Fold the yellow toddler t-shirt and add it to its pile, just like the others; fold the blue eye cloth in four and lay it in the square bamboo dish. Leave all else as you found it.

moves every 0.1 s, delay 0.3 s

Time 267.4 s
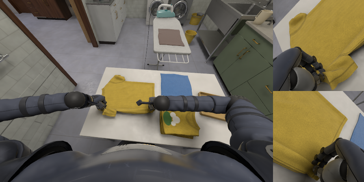C559 R526652306497597476504524597000t516544622i523556626m505556625r487550622l473552609e607594285 L447641303498597476475476406000t517453621i523442626m503446625r487450621l472448609e368567264 E500557

R501498504495500500500 L501496515495497502500
R501498505495501501500 L501497516495496502500
R500498506495501501500 L502497516496496502500
R500498505495500500500 L502498516496497502500
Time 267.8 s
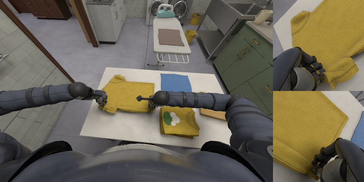C559 R526651307497595469505531595000t516544622i523556626m505556625r487550622l473552609e607593286 L447638309497595469480469407000t517453621i523442626m503446625r487450621l472448609e371567270 E500557

R500498505495500500500 L501499516495497502500
R501499505495501500500 L501500516495497502500
R501500505495501500500 L501501515496497502500
R500500505496500501500 L501502515496497502500
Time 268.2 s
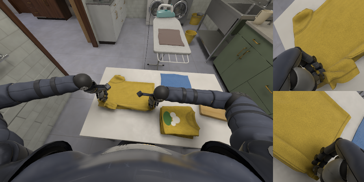C559 R526650309496592462505538592000t516544622i523556626m505556625r487550622l473552609e606592287 L448637316496592462486462409000t517453621i523442626m503446625r487450621l472448609e374567277 E500557

R500500505496500501500e499495504 L501503515495497502500e510499515
R501500504495501500500 L501504514496497502500
R501500504495501500500 L501504514496496502500
R500501504495500500500 L501505513495496502500
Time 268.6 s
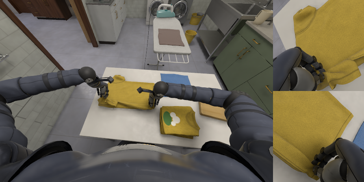C559 R526650311495589456506545589000t516544622i523556626m505556625r487550622l473552609e605591288 L448637322495589455492455411000t517453621i523442626m503446625r487450621l472448609e379568283 E500557

R500501504495500500500 L501505513495497503500
R501501504495500500500 L501507512496497503500
R501501504495501500500 L501508511496497503500
R501502504495501500500 L501508510496497502500
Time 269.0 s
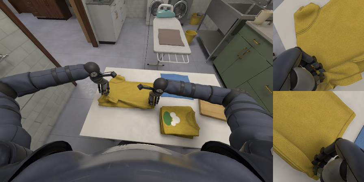C559 R526650313495586449506551586000t516544622i523556626m505556625r487550622l473552609e605590290 L449639328495586449498449414000t517453621i523442626m503446625r487450621l472448609e383568289 E500557

R500502503495500500500 L501508510496497502500
R500502503495500500500 L501509509495497503500
R500503503496501500500 L501510508495498503500
R501503502496501500500 L500510507496498503500
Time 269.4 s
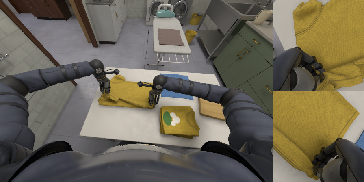C559 R527651314494582443507558581000t516544622i523556626m505555625r487550622l473552609e603590291 L449642333494582443504443418000t517453621i523442626m503446625r487450621l472448609e389570293 E500557

R500503501495500501500 L500510505496497503500
R500503502495500501500 L501511504496497503500
R500503501495500500500 L500512504496497503500
R500504501495501500500 L500512503495498503500
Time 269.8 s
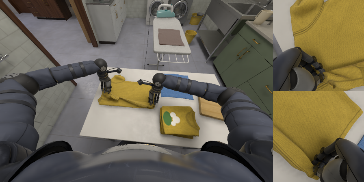C559 R527652315494578437507563577000t516544622i523556625m505555625r487550622l473552609e602590292 L449646336493577437509438422000t517453621i523442626m503446625r487450621l472448609e394572297 E500557

R500504501496501500500 L500511502496498503500
R501502501497500500500 L501507501
L500502500499499500500
hold
